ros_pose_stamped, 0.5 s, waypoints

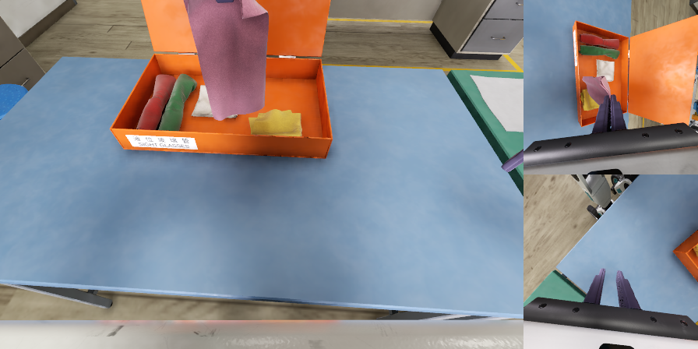R 333 -359 197, 0 0 -100, 84 55 0, 27. L 525 49 341, 55 6 -83, 83 9 56, 3. Base. Head 0 55. Camera 142 0 461, 57 0 -82, 0 -100 0
right_pose: {position: {x: 0.3333, y: -0.3593, z: 0.1966}, orientation: {x: 0.474, y: 0.880, z: 0.002, w: 0.000}}
right_gripper: {position: 0.0268}
left_pose: {position: {x: 0.5249, y: 0.0493, z: 0.3408}, orientation: {x: 0.638, y: 0.713, z: 0.217, w: 0.194}}
left_gripper: {position: 0.0029}
base: {forward: 0.0000, left: 0.0000, turn_left: 0.000}
head: {pan: -0.001, tilt: 0.959}

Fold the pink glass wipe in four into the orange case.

right_pose: {position: {x: 0.3333, y: -0.3593, z: 0.1967}, orientation: {x: 0.477, y: 0.879, z: -0.001, w: 0.001}}
left_pose: {position: {x: 0.5248, y: 0.0502, z: 0.3407}, orientation: {x: 0.638, y: 0.712, z: 0.218, w: 0.195}}
left_gripper: {position: 0.0014}
base: {forward: 0.0000, left: 0.0000, turn_left: -0.168}
